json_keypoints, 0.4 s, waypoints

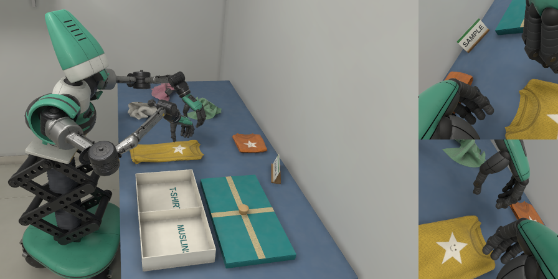R 539 -34 130, -2 4 -100, 57 82 2, 42, tips 15 18 124, 21 75 125, 4 76 126, -13 77 121, -28 79 109. L 590 112 123, -1 -4 -100, -91 42 -1, 44, tips 15 -18 124, 21 -76 125, 4 -77 125, -13 -77 122, -27 -79 110. Base. Camera 652 -1448 990, 1 85 -52, 100 3 7
{"right": {"points": [541.1, -37.8, 250.2, 521.0, -59.2, 129.8, 556.3, -7.9, 130.9], "thumb": [15.0, 18.3, 124.4], "index": [20.8, 75.4, 125.5], "middle": [4.2, 75.7, 125.5], "ring": [-12.5, 77.1, 121.4], "little": [-27.9, 79.1, 109.4]}, "left": {"points": [590.8, 116.7, 242.6, 561.0, 125.9, 122.4, 618.7, 99.0, 122.9], "thumb": [15.1, -17.6, 123.9], "index": [20.9, -75.8, 125.1], "middle": [3.8, -76.6, 124.9], "ring": [-12.7, -77.1, 121.7], "little": [-27.4, -78.7, 109.6]}, "base": [0.0, 0.0, 0.000]}

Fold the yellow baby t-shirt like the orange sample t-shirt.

{"right": {"points": [613.6, -16.8, 217.2, 588.6, -32.8, 96.7, 633.5, 11.8, 98.0], "thumb": [14.5, 17.0, 124.2], "index": [20.8, 75.7, 125.5], "middle": [4.2, 75.9, 125.6], "ring": [-12.5, 76.9, 121.3], "little": [-27.9, 79.0, 109.4]}, "left": {"points": [597.2, 113.2, 211.7, 565.9, 116.0, 91.6, 626.9, 96.7, 92.3], "thumb": [15.3, -17.3, 123.9], "index": [20.8, -75.8, 125.1], "middle": [3.8, -76.7, 125.1], "ring": [-12.7, -76.9, 121.7], "little": [-27.3, -78.5, 109.6]}, "base": [-0.1, 0.0, 0.000]}
